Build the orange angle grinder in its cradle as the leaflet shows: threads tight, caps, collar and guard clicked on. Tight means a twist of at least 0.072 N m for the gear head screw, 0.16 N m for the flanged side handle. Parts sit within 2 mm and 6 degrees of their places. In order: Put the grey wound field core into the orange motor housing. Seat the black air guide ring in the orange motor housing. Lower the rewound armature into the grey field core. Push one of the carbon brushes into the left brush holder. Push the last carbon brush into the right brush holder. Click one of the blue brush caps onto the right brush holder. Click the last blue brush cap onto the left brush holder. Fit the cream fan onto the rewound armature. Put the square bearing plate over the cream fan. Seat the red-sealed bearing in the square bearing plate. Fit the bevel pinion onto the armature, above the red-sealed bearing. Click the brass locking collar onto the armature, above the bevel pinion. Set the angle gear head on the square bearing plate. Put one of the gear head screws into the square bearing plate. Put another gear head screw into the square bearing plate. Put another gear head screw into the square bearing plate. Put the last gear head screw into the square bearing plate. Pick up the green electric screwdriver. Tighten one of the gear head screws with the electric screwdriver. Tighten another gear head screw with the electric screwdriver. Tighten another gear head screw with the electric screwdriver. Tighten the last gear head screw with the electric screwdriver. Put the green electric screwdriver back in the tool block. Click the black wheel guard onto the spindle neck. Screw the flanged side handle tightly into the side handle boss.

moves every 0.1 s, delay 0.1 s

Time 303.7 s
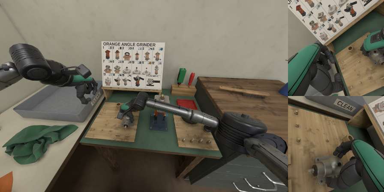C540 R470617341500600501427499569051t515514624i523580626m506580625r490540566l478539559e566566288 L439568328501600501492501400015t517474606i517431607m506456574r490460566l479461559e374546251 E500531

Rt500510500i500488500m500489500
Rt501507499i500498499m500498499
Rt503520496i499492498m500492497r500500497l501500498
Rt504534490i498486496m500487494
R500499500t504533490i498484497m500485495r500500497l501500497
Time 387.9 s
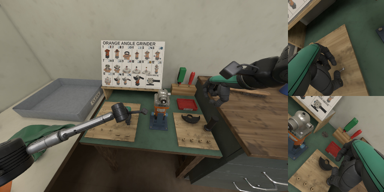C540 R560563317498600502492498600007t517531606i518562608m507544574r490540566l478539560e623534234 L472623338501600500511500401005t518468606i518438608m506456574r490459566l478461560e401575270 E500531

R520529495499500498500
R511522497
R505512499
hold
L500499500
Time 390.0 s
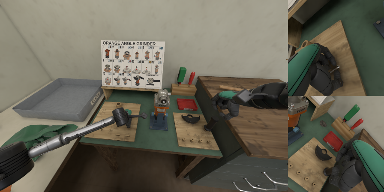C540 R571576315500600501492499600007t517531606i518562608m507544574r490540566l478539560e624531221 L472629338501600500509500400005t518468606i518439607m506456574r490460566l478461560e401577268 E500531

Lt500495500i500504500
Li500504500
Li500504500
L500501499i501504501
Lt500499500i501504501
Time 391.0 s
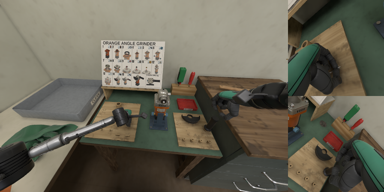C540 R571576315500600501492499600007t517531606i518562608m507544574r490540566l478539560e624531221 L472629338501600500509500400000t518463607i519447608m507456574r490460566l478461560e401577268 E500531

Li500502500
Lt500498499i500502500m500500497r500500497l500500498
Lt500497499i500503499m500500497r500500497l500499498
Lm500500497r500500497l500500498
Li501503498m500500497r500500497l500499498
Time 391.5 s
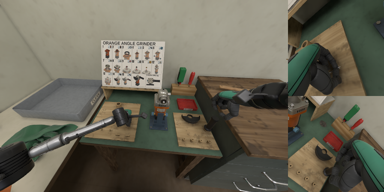C540 R571576315500600501492499600007t517531606i518562608m507544574r490540566l478539560e624531221 L472629339501600500509500400000t517461606i519447608m507456569r490460562l479460556e401577268 E500531

Lm500500497l500499498
Lm500500497r500499498l500499498
Lm500499498
hold
Lr499499499
hold
L500498500
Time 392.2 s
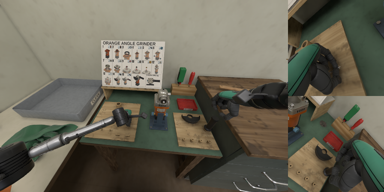C540 R571576315500600501492499600007t517531606i518562608m507544574r490540566l478539560e624531221 L472629338501600500509500400000t517461606i520447608m507455565r490458558l478459553e401577268 E500531

L500495500
L500492500
L500491500
L500492500
hold
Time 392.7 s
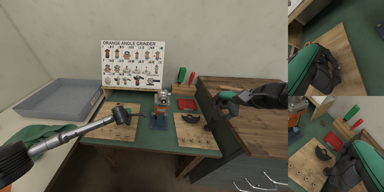C540 R571576315500600501492499600007t517531606i518562608m507544574r490540566l478539560e624531221 L472626339501600500509500400000t517461606i520448608m507455565r490458558l478459553e401576269 E500531

hold
hold
L501495501499501498500
L502490502497502496500
L502486503495504493500
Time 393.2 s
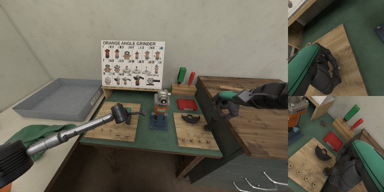C540 R571576315500600501492499600007t517531606i518562608m507544574r490540566l478539560e624531221 L472624339503600499508499400000t517461606i520448608m507455565r490458558l478459553e400576269 E500531

L502484504493505491500
L504482505492506489500
L506481506491507488500
L506481507491507487500
L507480507491507486500
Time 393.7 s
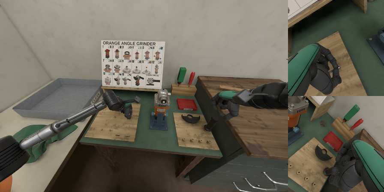C540 R571576315500600501492499600007t517531606i518562608m507544574r490540566l478539560e624531221 L475615341520597484496485401000t517461606i520448608m507455565r490458558l478459553e398572270 E500531

L508480508491506486500
L508481508492506486500
L508482507492506485500e504496506
L508481507492506485500
L509481508493506485500
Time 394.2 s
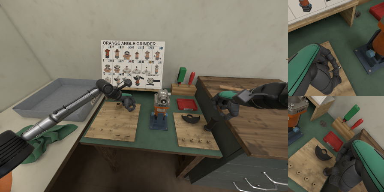C540 R571576315500600501492499600007t517531606i518562608m507544574r490540566l478539560e624531221 L481603345544583465478472407000t517461606i520448608m507455565r490458558l478459553e401570274 E500531

L509482507493506485500
L509482507493505484500
L509483507494505484500
L510484507494504484500
L510483507494504484500
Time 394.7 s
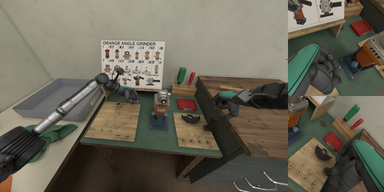C540 R571576315500600501492499600007t517531606i518562608m507544574r490540566l478539560e624531221 L486594348559565452462471412000t517461606i520448608m507455565r490458558l478459553e406571277 E500531

L510483507494504484500
L510483507494504484500
L511484506494503484500
L512484506495503484500
L512484505495502484500t501498500i500504498r500499499
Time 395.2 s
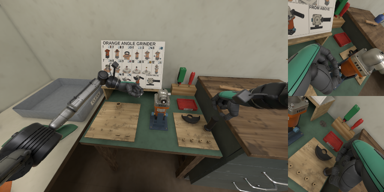C540 R571576315500600501492499600007t517531606i518562608m507544574r490540566l478539560e624531221 L492585352572539442448475418000t517461606i520448608m507455565r490458558l478459553e415572281 E500531

L512484505495502483500
L512486505494502483500
L514486504494501483500
L514487502495500484500
L514489501496500485500
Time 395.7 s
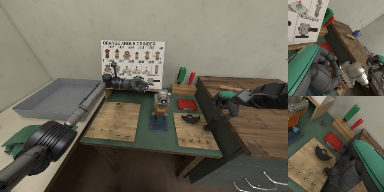C540 R571576315500600501492499600007t517531606i518562608m507544574r490540566l478539560e624531221 L499575354577510437439485422000t518461606i519448608m507455565r490457557l478459553e426573284 E500531

L513491500496500487500
L512493499497500490500
L511497496498500493500
L511501493
L506502495499500499500
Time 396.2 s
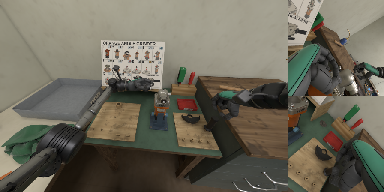C540 R571576315500600501492499600007t517531606i518562608m507544574r490540566l478539560e624531221 L506572353577492437437493423000t518461606i519448608m507455565r490457557l478459553e434577283 E500531

L502500498
hold
hold
L502500498501500498500
L504500496501500496500
L505501496500500495500
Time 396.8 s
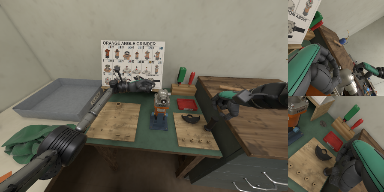C540 R571576315500600501492499600007t517531606i518562608m507544574r490540566l478539560e624531221 L507572352577491437437494423000t518461606i519448608m507455565r490457557l478459553e434577282 E500531

L505500496500499496500
L505501496500499496500
L505501495500500496500
L506501495501500496500e501503498
L506501495e500503498
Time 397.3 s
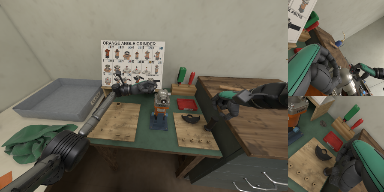C540 R571576315500600501492499600007t517531606i518562608m507544574r490540566l478539560e624531221 L510572350577485438437500422000t518461606i519448608m507455565r490457557l478459553e436581280 E500531

L505502495500500499500
L505502496
L503502498
hold
hold
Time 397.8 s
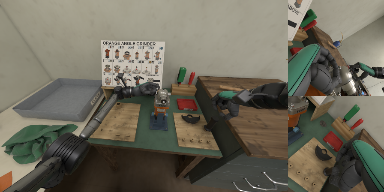C540 R571576315500600501492499600007t517531606i518562608m507544574r490540566l478539560e624531221 L512573348576484438437501422000t518461606i519448608m507455565r490457557l478459553e437582279 E500531

hold
L500500499
L500502500i501504496
L500504500
L500504500
L500504500
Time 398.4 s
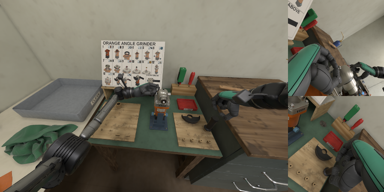C540 R571576315500600501492499600007t517531606i518562608m507544574r490540566l478539560e624531221 L512575348576484438437501422000t518461606i519448607m507455565r490457557l478459553e437582279 E500531

L500503500
L500502500
L499502500
L499502500
L500502500
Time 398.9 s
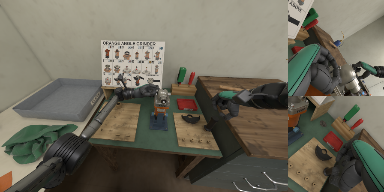C540 R571576315500600501492499600007t517531606i518562608m507544574r490540566l478539560e624531221 L512576348576484438437501422000t518461606i519448607m507455565r490457557l478459553e437582279 E500531

hold
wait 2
Lt500499500i500502499
Lt500499500i500501500
Lt500501500i500499500
Lt500502500i500498500
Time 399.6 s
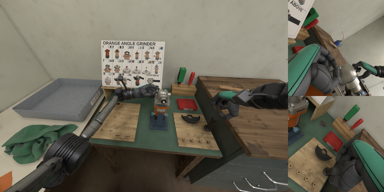C540 R571576315500600501492499600007t517531606i518562608m507544574r490540566l478539560e624531221 L513577348576484438437501422000t518461606i519447608m507455565r490457557l478459553e438582279 E500531

Lt500503500i500497500
Lt500505500i499494500m500500501r500500501l500500501
Lt500507501i499492500m500501504r500501504l500501503
Lt500505501i499493500m500501506l500501504
Lt500502500m500500506r500499504l501501504
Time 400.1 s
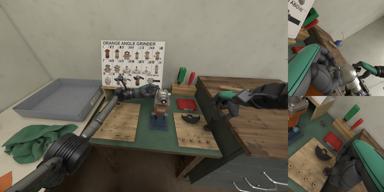C540 R571576315500600501492499600007t517531606i518562608m507544574r490540566l478539560e624531221 L512577348576484438437501422004t518467606i518441608m507456566r490458559l478460554e438582279 E500531

Lm499500505r500501504l501501504
hold
Lr500502503
Lm500500501
hold
hold
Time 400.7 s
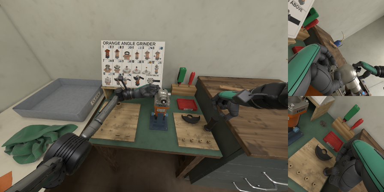C540 R571576315500600501492499600007t517531606i518562608m507544574r490540566l478539560e624531221 L512577348576484438437501422007t518469606i518437608m506456574r490460566l479461559e438582279 E500531

Rt500500502i499501502m499500501
Rt501493509i499510511m499501512r500499505l501499501
Rt501481517i498525517m498511533r499501524l502497513
Rt499465515i502536512m498539546r496526549l499509538
Rt500465507i502530503m498559535r497558548l493541546
Rt498477500i504513500m500549516r499558528l492564526
Rt498490498i503506499m500523501r501534506l492551504
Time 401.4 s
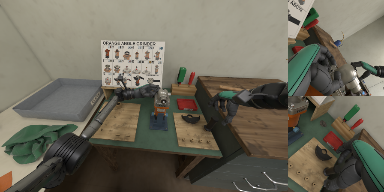C540 R571576315500600501492499600089t517493624i518603625m504591625r487579622l475563607e624531221 L512577348576484438437501422007t518469606i518437608m506456574r490460566l479461559e438582279 E500531

Rm500508499r501516498l500523495
Rr500509498l501507497
R502497505500501500500l501505497 L496499503
R507492514500503500500l500504498 L490499508
R512488527500505500500t500505501i500495501m500493500r500494500l500497502 L485497510501500502500
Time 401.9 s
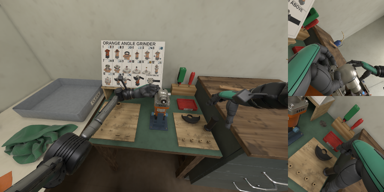C540 R571576316500600501493499600096t515488623i521606624m504606625r488606622l472602603e624531222 L512577348576484438437501422007t518469606i518437608m506456574r490460566l479461559e438582279 E500531

R517488538500507500500t500511501i500489501m500487500r500488500l500492504 L484495507503500506500
R521489547500509500500t500513501i500488500m500487500r500489500 L482493502506500512500
R524490552501510500500t500513500i500488500m500487500r500489500l500493503 L480492496509500517500
R525492555501510500500t500513500i500488500m500488500r500488500l501493503 L477491492511500521500
R525494556501510499500t500504500i500497500m500499500r500492500l501491503 L474492488511499524500
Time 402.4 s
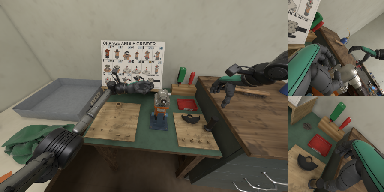C540 R582570340499600501508499600070t515504624i521589625m504588625r488591622l472594607e621538243 L502574350578506437437496422007t518469606i518437608m506456574r490460566l479461559e425578281 E500531

R525495557501510499500t500508500i500495500m500498500r500494500l500492501e483506545 L473494486512498526500
R526495557501510499500t499500500i500499500m500500501 L473497485513498526500e458484493
R526495556501511499500t500504500i500497500m500497500 L474497484513498526500
R526496556501511499500t500501500i500498500m500498500 L474498483513497526500
R524497552501509499500t500503500m500499500 L475499483514496525500
